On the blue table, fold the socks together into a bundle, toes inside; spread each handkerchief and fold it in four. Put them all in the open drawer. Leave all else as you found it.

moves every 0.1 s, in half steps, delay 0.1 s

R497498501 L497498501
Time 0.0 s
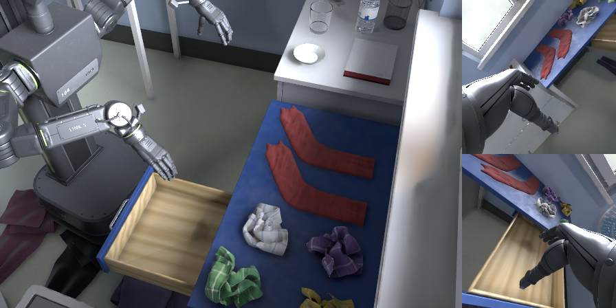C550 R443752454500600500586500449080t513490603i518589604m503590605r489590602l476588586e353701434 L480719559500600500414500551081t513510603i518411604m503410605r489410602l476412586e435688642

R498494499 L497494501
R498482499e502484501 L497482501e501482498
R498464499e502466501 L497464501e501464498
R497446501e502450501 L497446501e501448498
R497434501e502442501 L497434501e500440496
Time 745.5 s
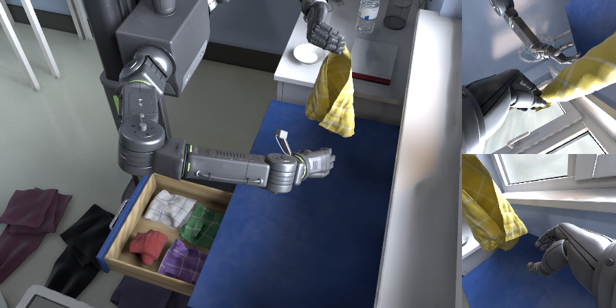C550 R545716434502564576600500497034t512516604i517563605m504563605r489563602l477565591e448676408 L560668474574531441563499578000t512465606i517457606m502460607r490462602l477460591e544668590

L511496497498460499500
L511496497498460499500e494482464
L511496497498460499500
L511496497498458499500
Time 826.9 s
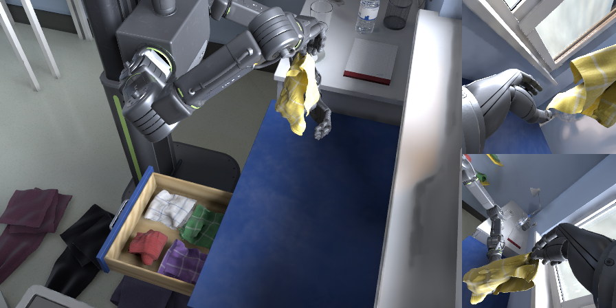C550 R535649449527593523544466583000t514537605i518547606m504542607r489538602l477540592e456660417 L543712452444492418418500557043t513488604i518432605m503432605r490432602l477430592e542726575

L485496486
hold
hold
hold
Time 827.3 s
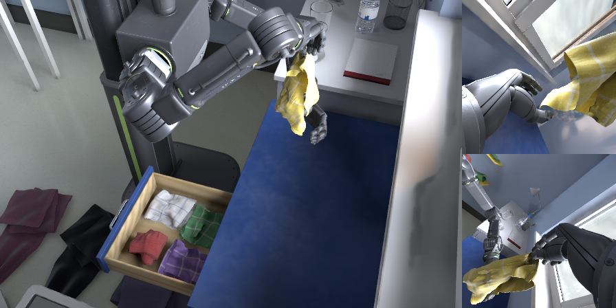C550 R535649449527593523544466583000t514537605i518547606m504542607r489538602l477540592e456660417 L540711449444492418417500556043t513488604i518432605m503432605r490432602l477430592e541728571

Lt500496500i500503500m500503500r500503500l500501500
Lt500494500i500505500m500505500r500505500l500503500
Li500505500l500503500
Lt500496500i500505500m500505500r500505500l500503500
Lt500496500i500505500m500505500r500505500l500503500
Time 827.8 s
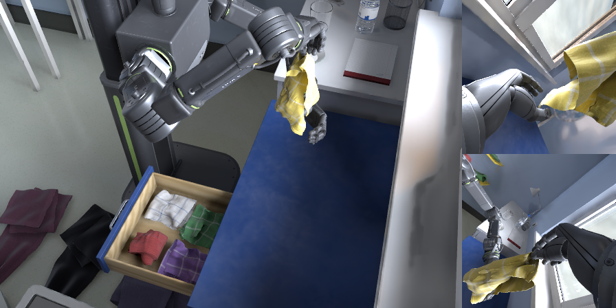C550 R535649449527593523544466583000t514537605i518547606m504542607r489538602l477540592e456660417 L540711449444492418417500556035t513484604i518436605m503436605r490436602l477433592e541728571

Li500505500l500503500
Lt500497500i500505500m500505500r500504500l500503500
Lt500497500i500505500m500505500r500504500l500503500
Lt500496500i500505500r500504500l500504500
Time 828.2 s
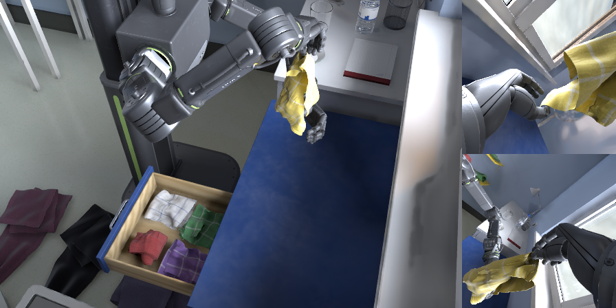C550 R535649449527593523544466583000t514537605i518547606m504542607r489538602l477540592e456660417 L540711449444492418417500556026t513480604i518442605m503442605r490441602l477436592e541728571

Li500505500m500505500r500504500
Lt500496500i500506500m500505500r500504500l500504500
Lt500496500i500506500m500505500r500504500l500505500
Lt500496500i500506500m500505500r500504500
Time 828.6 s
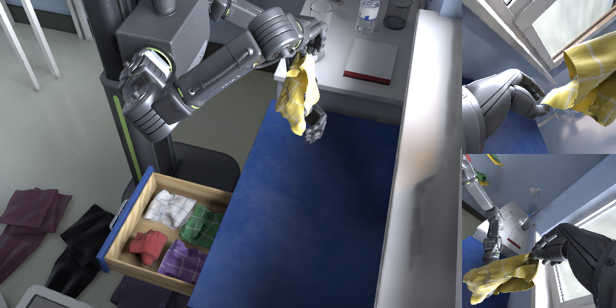C550 R535649449527593523544466583000t514537605i518547606m504542607r489538602l477540592e456660417 L540711449444492418417500556016t513477604i518448606m503447605r490446602l477440592e541728571

Lt500496500i500506500m500505500r500504500l500506500
Lt500496500i500506500m500505500r500504500l500506500
Lt500496500m500505500r500504500l500506500
Lt500496500i500507498m500505500r500504500l500506500
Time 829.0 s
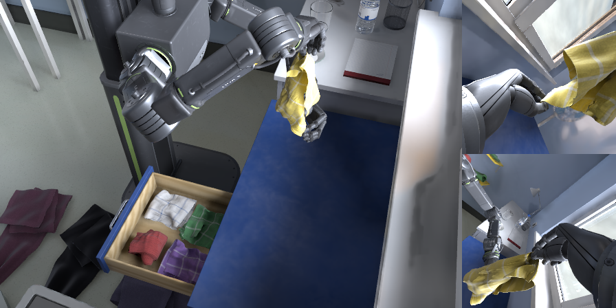C550 R535649449527593523544466583000t514537605i518547606m504542607r489538602l477540592e456660417 L540711449444492418417500556005t513472604i518455606m503453605r490451602l477447592e541728571

Lt499496500m500505500r500504500l500506500
Lt499495500m500505500r500504500l500506500
Lt500494500m500505500r500505500l501506499
Lr500505500l501506499
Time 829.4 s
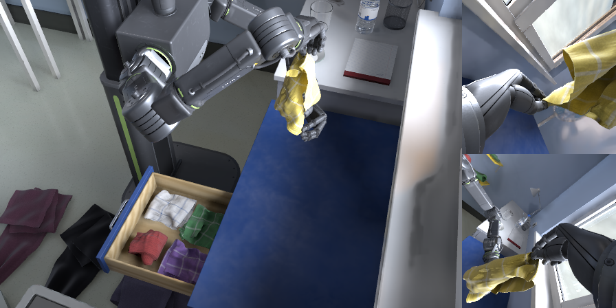C550 R535649449527593523544466583000t514537605i518547606m504542607r489538602l477540592e456660417 L540711449444492418417500556000t512470605i518459605m503458606r490455602l476454592e541728571

Lt501488496i499505498m501504498r500505500
Lt502480492i498510496m501507496
Lt503474489i498514494m501509495
hold
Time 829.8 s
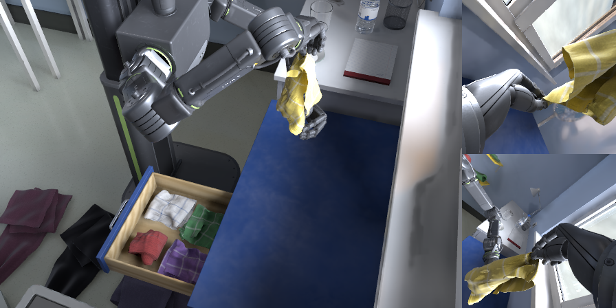C550 R535649449527593523544466583000t514537605i518547606m504542607r489538602l477540592e456660417 L540711449444492418417500556000t513468605i518458606m503460606r490461602l477460591e541728571

hold
hold
hold
hold
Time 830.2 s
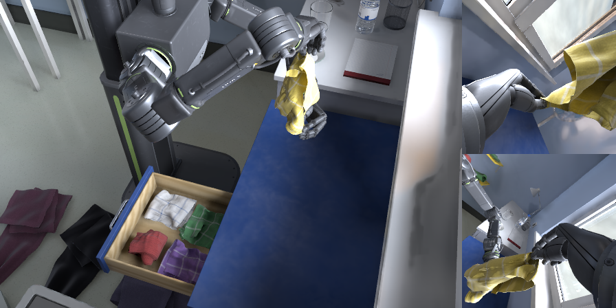C550 R535649449527593523544466583000t514537605i518547606m504542607r489538602l477540592e456660417 L540711449444492418417500556000t512467605i516457605m502462606r490462602l477460591e541728571

hold
hold
hold
hold
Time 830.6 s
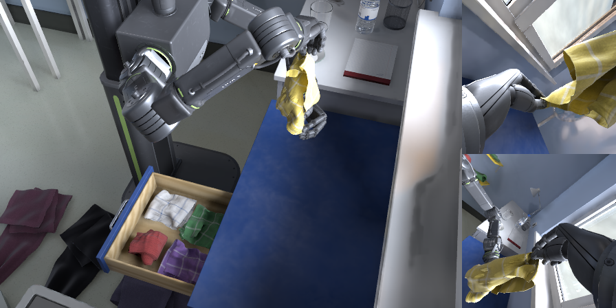C550 R535649449527593523544466583000t514537605i518547606m504542607r489538602l477540592e456660417 L540711449444492418417500556000t512467605i516457605m502462606r490462602l477460591e541728571

hold
hold
hold
hold
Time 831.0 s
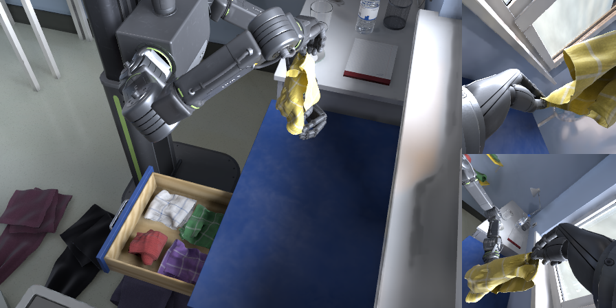C550 R535649449527593523544466583000t514537605i518547606m504542607r489538602l477540592e456660417 L540711449444492418417500556000t512467605i516457605m502462606r490462602l477460591e541728571

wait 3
R498500492500504500500 L500490507500498493500
R498502480501512503500 L503484514502498485500
R498504466501520506500 L510474522502496473500
R498506454502526508500 L513468529505494465500
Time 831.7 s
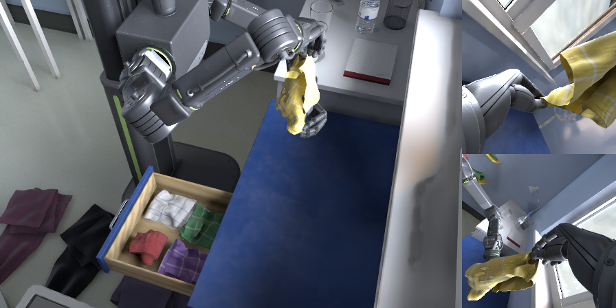C550 R535650447527593523547466582000t514537605i518547606m504542607r489538602l477540592e455660416 L541710450444495417417504556000t512467605i516457605m502462606r490462602l477460591e541727572

R496508449501528510500 L515464533505494458500
R496512446501530510500 L515462533506494457500
R496512449501530510500 L513462532504496455500
R498514450501530510500e482500496 L513462532504496455500
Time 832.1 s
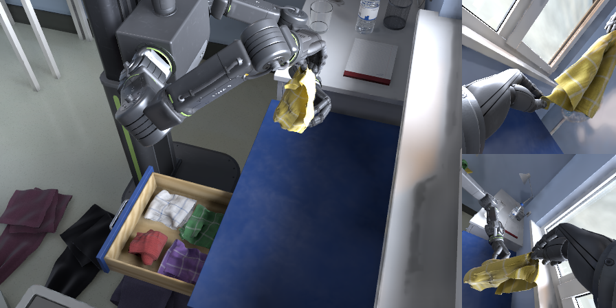C550 R535651438526595519561469573000t514537605i518547606m504542607r489538602l477540592e453661415 L543705454448510415418521553000t512467605i516457605m502462606r490462602l477460591e544720577

R501516456501528510500 L513462532501498456500
R500516462502528508500 L514464530499498455500
R501518468505526508500 L513464529497500456500
R502520473505526508500 L512466526497500456500
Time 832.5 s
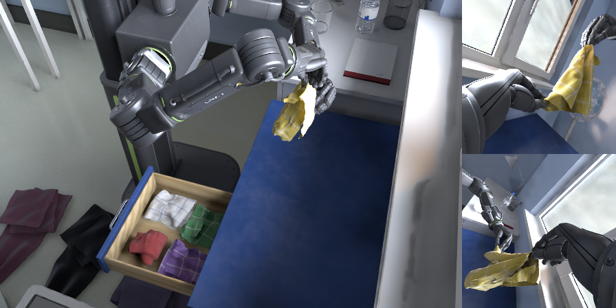C550 R535654431523596517574471561000t514537605i518547606m504542607r489538602l477540592e449661414 L546699459453523415425541552000t512467605i516457605m502462606r490462602l477460591e547712582

R504522479505524508500 L512468526496502457500
R502524482505524508500i499486495 L513468525494502456500
R502526485506522506500 L513468525493506458500
R502528485507520507500 L511468523491508457500
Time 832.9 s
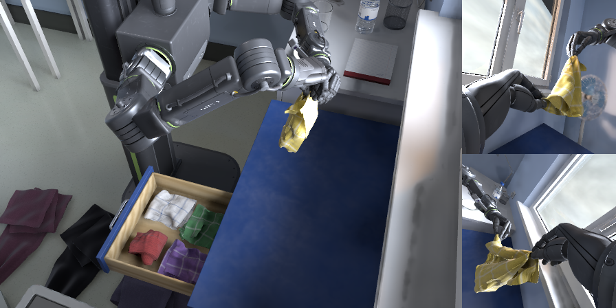C550 R535658426521596517583473549000t514537605i518548606m504542607r489538602l477540592e447663413 L549694463459532414438559551000t512467605i516457605m502462605r490462602l477460591e548707585

R501532487509518508500 L511470523493510458500
R501534487509518508500t501525489 L512472522493510458500
R502534489509516508500 L511472521493510458500
R502534489509516508500 L511472521493512458500e502480501
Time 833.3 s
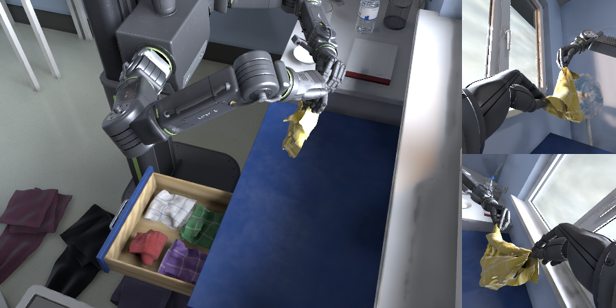C550 R536664424519596519588474539000t515537605i519547606m504542607r489538602l477540592e445666412 L551690466463538415457574551000t512467605i516457605m502462605r490462602l477460591e548702588

R504536490508516510500 L509474520493512458500
R504536490508516510500e495506497 L510474518493512458500
R504536493508514510500 L510474518493512458500
R502536492511514509500 L509474515491512457500
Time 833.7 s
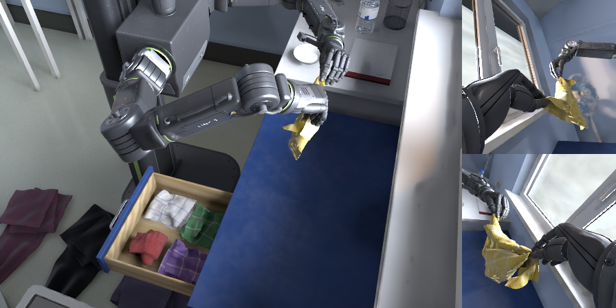C550 R537670422516596523593477530000t515537605i519548606m504542607r489538602l477540592e444668411 L553686469467543416479584550000t512467605i516457605m502462605r490462602l477460591e548699589

R503538495511514509500 L508474514491512457500
R505538496511514509500 L507476511492512460500
R506538499509514508500 L507476511492512460500
R506536501509514508500 L507476511490510459500
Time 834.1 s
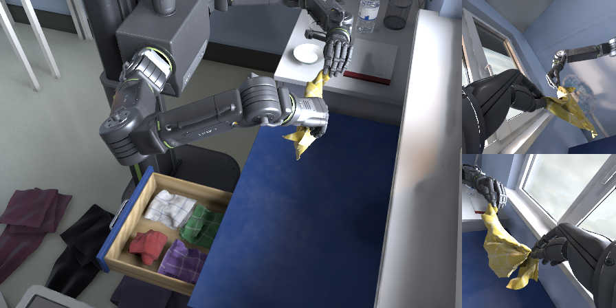C550 R537676421513595528596481521000t515537605i519548606m504542607r489538602l477540592e443670410 L555682471472546416503588547000t512466605i516457605m502462606r490462602l477460591e548696588

R507536504511512509500 L505476510490510459500
R509536505514512508500 L505476510488510458500
R511538509514512508500 L505476508490510459500
R510540513515512507500 L505476508490510459500
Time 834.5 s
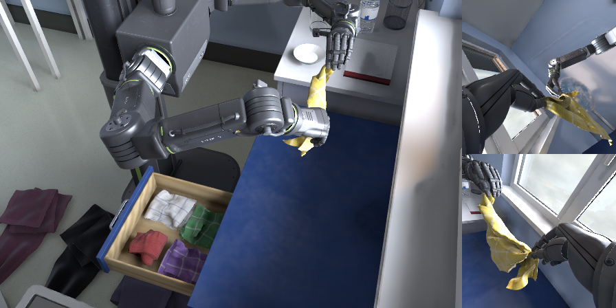C550 R539683421511594533598484513000t515537605i519548606m504542607r489538602l477540592e442672409 L556678472478547414527587541000t512466605i516457605m502462606r490462602l477460591e549694586

R513538517516512505500 L505476508490508459500
R513538520516512505500e503504499 L504478509488508458500
R514538523518512504500 L504478509488508458500
R515538526518512504500 L505478508488510458500
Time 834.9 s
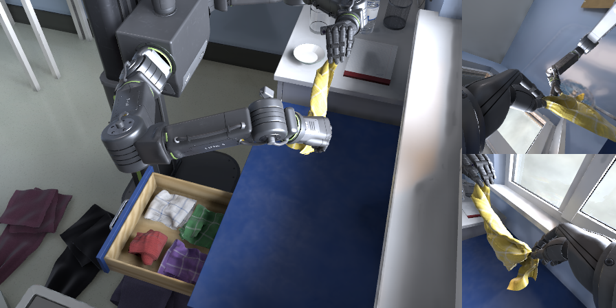C550 R541689423510591541599487505000t515537605i519548606m504542607r489538602l477540592e443674409 L557675473485546413549580534000t512466605i516458605m502462606r490462602l477460591e549692583

R514540530520512503500 L505478508488510458500
R516542531520512503500 L504480505488510458500
R517542534521510504500 L503480507488508458500
R517542537521510504500 L503482507490508459500
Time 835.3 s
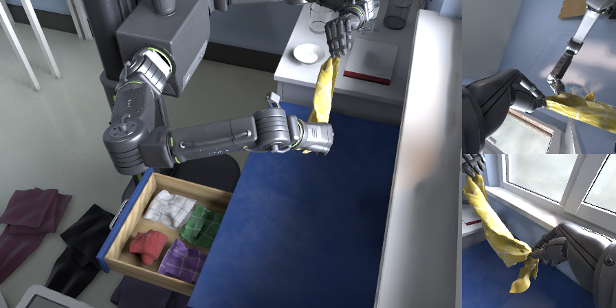C550 R544696428511586550599489497000t515537605i519548606m504542607r489538602l477540592e443675408 L559671473491543410569568526000t512466605i516458605m502462606r490462602l477460591e548690580

R518542539522510502500 L503480507490508459500
R518540539522510502500 L502480504489510460500
R515534533518508502500 L501484503490508466500
R512526526513506501500 L501488503492506474500
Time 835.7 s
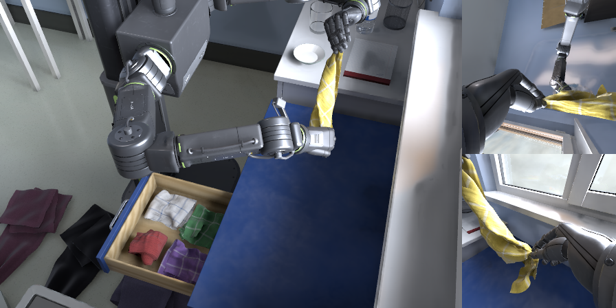C550 R547703434513579560599492490000t515537605i519548606m504542607r489538602l477540592e444678408 L559668474496539408584551518000t512466605i516458605m502462606r490462602l477460591e548687578

R506516518509504501500 L501492503496504483500
hold
hold
hold
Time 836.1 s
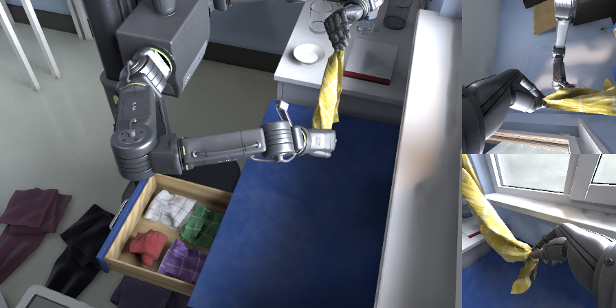C550 R549706437513576563599493488000t515537605i519548606m504542607r489538602l477540592e445679407 L560667473498537407589544515000t512466605i516458605m502462606r490462602l477460591e548685576

hold
hold
hold
hold
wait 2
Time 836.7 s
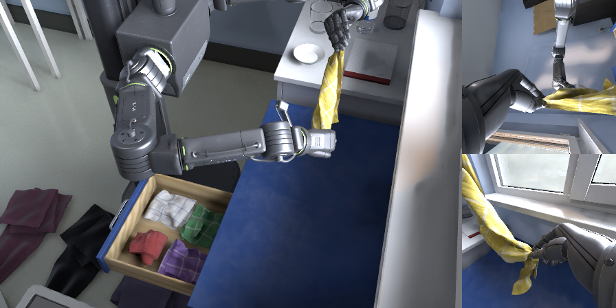C550 R549706437513576563599493488000t515537605i519548606m504542607r489538602l477540592e445679407 L560667473498537407589544515000t512466605i516458605m502462606r490462602l477460591e548685576

R501502506t501524489r500501500 L498498503499498497500
R504506509t500514494i499493496m500498497r499507501l498505501 L498498503499498494500
R506512506504502500500t498494499i499505499m499513500r498518502l498513502 L499498502498498487500
R506516501509502501500t498480499i499514499m500518499r499523501l500522501 L501498503499498483500
R505518491511504502500t498477499i499515499m500517499r501515500l501518500 L502498501498498477500
